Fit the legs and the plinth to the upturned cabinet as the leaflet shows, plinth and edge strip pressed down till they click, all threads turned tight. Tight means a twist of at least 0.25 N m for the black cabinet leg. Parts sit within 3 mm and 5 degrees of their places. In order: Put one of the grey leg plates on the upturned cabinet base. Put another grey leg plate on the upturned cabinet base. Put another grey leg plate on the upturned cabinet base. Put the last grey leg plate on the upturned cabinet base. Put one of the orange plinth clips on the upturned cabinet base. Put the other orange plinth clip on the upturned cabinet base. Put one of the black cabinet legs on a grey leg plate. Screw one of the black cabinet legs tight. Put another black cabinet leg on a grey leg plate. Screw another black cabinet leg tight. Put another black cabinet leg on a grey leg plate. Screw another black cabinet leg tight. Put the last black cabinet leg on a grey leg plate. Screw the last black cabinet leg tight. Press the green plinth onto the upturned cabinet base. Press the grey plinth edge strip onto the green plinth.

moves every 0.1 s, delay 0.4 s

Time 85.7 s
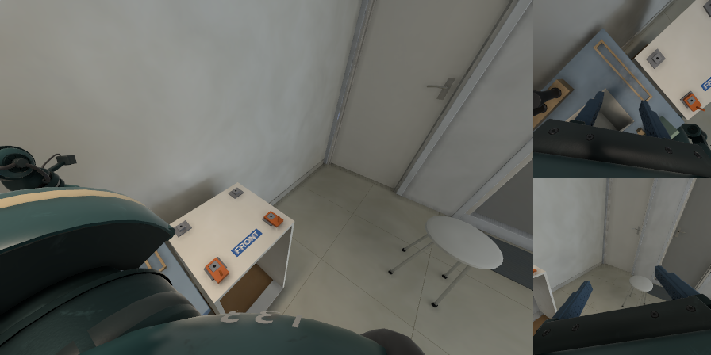C539 R620567217531512594589462475110e544605158 L378599322501598518600500498062e385514244 E533539

L463504494497472498500
L463505493497471498500
L464506493497472498500
L464507492497472498500
L464508492498472497500
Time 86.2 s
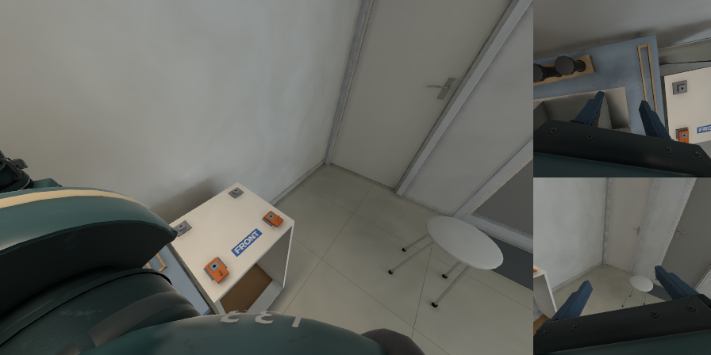C539 R620566217531512594589462475110e544605158 L357600319495599510587500549062e384514250 E533539

L465509492498472497500e494517516
L466509492498472497500
L470509493499475497500
L476507494499480498500
L483504496499486499500
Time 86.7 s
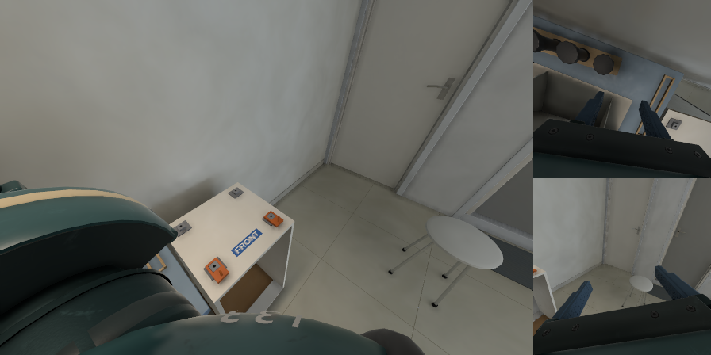C539 R620566217531512594589462475110e544605158 L338604315497600502550500587062e381519259 E533539

L491502498
L498501499500499500500
L500500500
hold
hold
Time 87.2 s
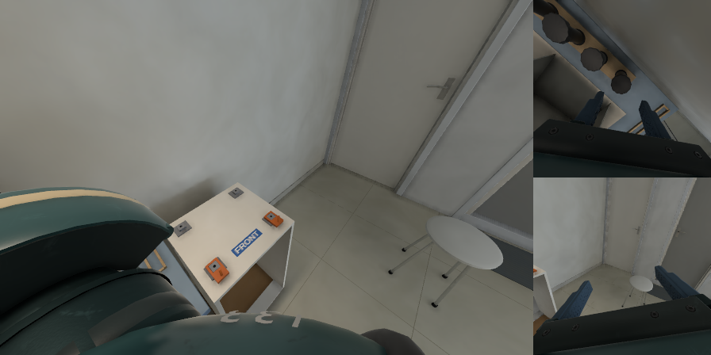C539 R620567217531512594589462475110e544605158 L327608312500600500519500598062e380526266 E533539

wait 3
L500500499
hold
L500500499
hold
hold
L499511499
L497523499
L496530499500499500500
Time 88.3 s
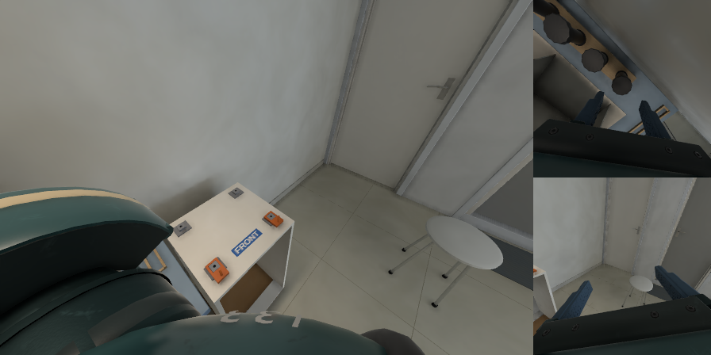C539 R620567217531512594589462475110e544605158 L327608312500600500520500598062e380526266 E533539

L496531499
L497529499
L499525500
L500521500
L500518500
